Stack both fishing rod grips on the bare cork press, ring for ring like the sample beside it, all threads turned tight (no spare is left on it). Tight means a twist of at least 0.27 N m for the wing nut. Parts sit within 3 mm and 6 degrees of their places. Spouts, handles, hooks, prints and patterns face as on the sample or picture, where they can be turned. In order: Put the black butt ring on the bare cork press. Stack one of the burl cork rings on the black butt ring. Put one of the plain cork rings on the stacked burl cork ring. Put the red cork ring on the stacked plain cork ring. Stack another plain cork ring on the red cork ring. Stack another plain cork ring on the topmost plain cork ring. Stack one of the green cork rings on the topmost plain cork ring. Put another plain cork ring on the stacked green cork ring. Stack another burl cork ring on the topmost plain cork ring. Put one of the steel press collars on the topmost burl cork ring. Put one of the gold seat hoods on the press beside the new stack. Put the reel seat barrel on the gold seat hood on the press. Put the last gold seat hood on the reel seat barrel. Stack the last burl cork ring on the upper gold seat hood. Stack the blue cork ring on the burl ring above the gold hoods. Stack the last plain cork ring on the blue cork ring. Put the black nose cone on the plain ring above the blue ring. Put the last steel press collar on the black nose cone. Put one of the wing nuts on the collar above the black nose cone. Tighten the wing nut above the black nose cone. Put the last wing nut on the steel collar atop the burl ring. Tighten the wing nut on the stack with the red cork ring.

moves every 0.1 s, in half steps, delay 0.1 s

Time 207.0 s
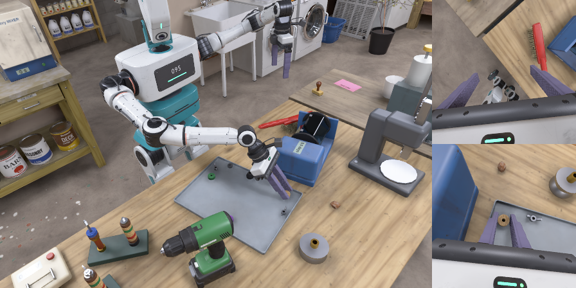C540 R545701415551582474454500411028e435641438 L557654554500600500522500402128e537618620

R424448474503514503500
R405460466503518503500
R398470466506520504500e423472456
R396474464506520504500
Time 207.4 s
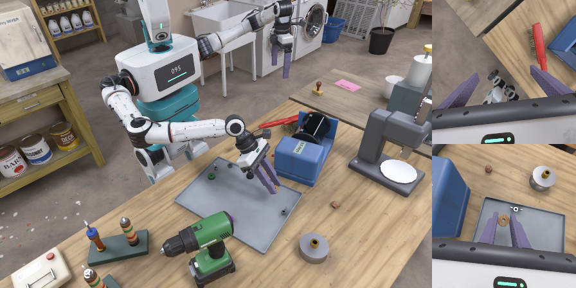C540 R531692411547583470446500416028e424637430 L557654554500600500522500402128e537618620

R396474464504520505500
R396474464503522503500
R395474462503522503500
R393474463503520503500
